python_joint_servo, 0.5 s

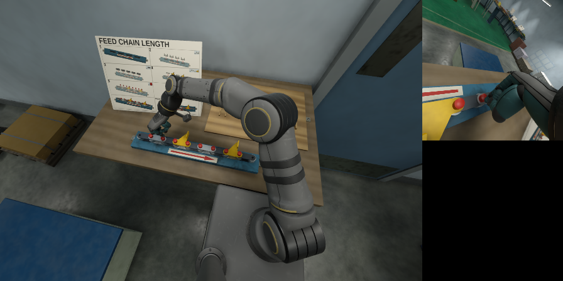R joints -26 45 34 77 16 56 -88, 302 439 929, 0 0 -100, -64 77 0, 0, tips 18 37 68, 15 36 103, 5 37 63. Torso joints 536. Base. Head 13 60. Camera 3 172 1492, 49 11 -87, 23 -97 0
arm.servo_j([-0.461, 0.793, 0.594, 1.352, 0.274, 0.977, -1.530])
arm.gripper.move(0.000)
arm.move_thumb(0.018, 0.037, 0.068)
arm.move_index(0.015, 0.036, 0.103)
arm.move_middle(0.005, 0.037, 0.063)
torso.move(0.536)
base.move(0.000, 0.000, 0.000)
head.move(0.228, 1.047)

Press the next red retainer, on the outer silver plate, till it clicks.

arm.servo_j([-0.542, 0.845, 0.575, 1.204, 0.244, 1.039, -1.461])
arm.move_index(0.013, 0.048, 0.106)
arm.move_middle(0.005, 0.037, 0.062)
